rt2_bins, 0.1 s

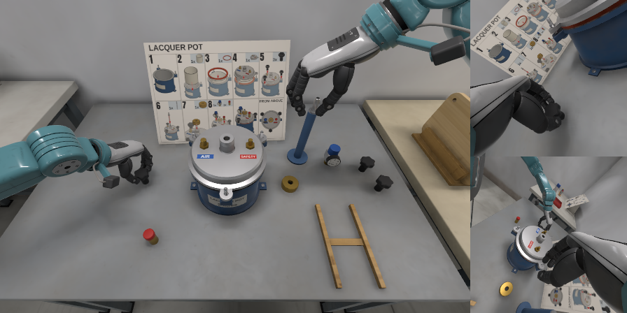R 502 -143 1032, 0 0 -100, 18 98 0, 18, tips 15 30 124, 21 63 125, 4 63 125. L 512 251 813, 0 0 -100, -94 34 0, 28, tips 15 -24 124, 22 -68 126, 4 -67 125. Base. Head 0 50. Camera 177 0 1282, 64 0 -77, 0 -100 0

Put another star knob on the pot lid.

0 128 128 128 128 128 128 208 128 128 128 128 128 128 128 128 128 129 125 139 128 128 128 219 128 128 128 128 128 128 128 128 128 128 128 128 128 128
